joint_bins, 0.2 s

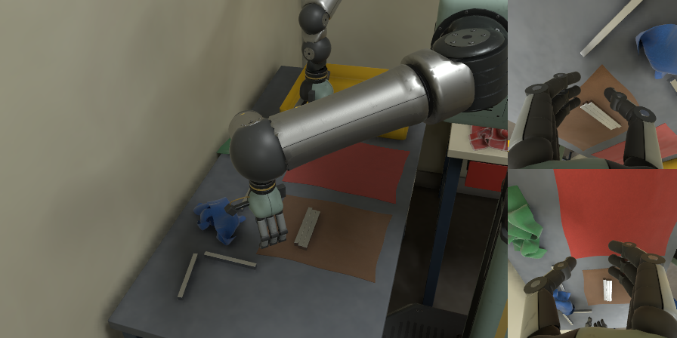R joints 98 37 -124 115 -60 -6 -15, 439 -188 158, 0 1 -100, -100 0 0, 49, tips 0 -34 145, 23 32 146, 0 33 146, -23 33 146. L joints 78 39 -110 102 -65 -15 -75, 459 193 83, 0 -1 -100, 68 -73 1, 36, tips 0 28 145, 23 -26 147, 0 -26 147, -23 -26 147. Torso joints 872. Base. Camera 96 1051 998, 32 -72 -61, -93 -35 -7

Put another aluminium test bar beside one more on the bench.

128 128 128 128 128 128 128 99 128 128 128 128 128 128 128 128 128 128 128 128 134 133 122 124 132 134 94 72 128 128 128 128 128 128 128 128 128 128 128 128 128 128 128 128
